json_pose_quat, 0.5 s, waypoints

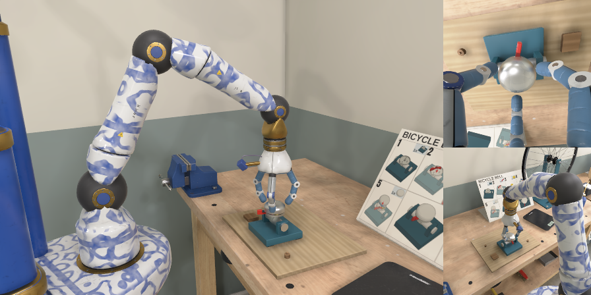R 440 -211 110, 0 0 -100, 88 47 0, 59, tips 0 -38 146, 33 19 146, -33 18 146. Base. Camera -309 -766 527, 68 68 -27, 70 -71 -4
{"arm": {"position": [0.440, -0.211, 0.110], "rotation": [0.001, -0.515, -0.857, -0.002], "gripper": 0.059, "thumb": [0.000, -0.038, 0.146], "index": [0.033, 0.019, 0.146], "middle": [-0.033, 0.018, 0.146]}, "base": [0.000, 0.000, 0.000]}

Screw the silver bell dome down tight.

{"arm": {"position": [0.440, -0.211, 0.109], "rotation": [-0.002, -0.133, -0.991, -0.004], "gripper": 0.051, "thumb": [0.000, -0.033, 0.146], "index": [0.029, 0.017, 0.146], "middle": [-0.029, 0.016, 0.146]}}
